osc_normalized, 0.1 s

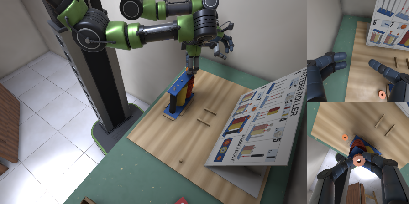R 403 205 188, 0 -1 -100, 79 -62 1, 20, tips 0 -18 144, 12 19 146, -12 19 146. L 457 418 171, 68 18 -71, 25 -97 0, 46, tips 0 32 129, 12 -31 131, -12 -31 131. Base. Camera 737 -282 687, -48 40 -78, 67 74 -4

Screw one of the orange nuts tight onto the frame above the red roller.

[-0.002, -0.003, 0.001, -0.002, 0.002, -0.324, 0.92, 0.000, 0.000, 0.000, 0.000, 0.000, 0.000, 0.000, -0.009, 0.000, 0.000, 0.000, 0.000, 0.000, 0.000, 0.000, 0.27, 0.000, 0.000, 0.000, 0.000, 0.000, 0.000, 0.000, 0.000, 0.000, 0.000, 0.000, 0.000]
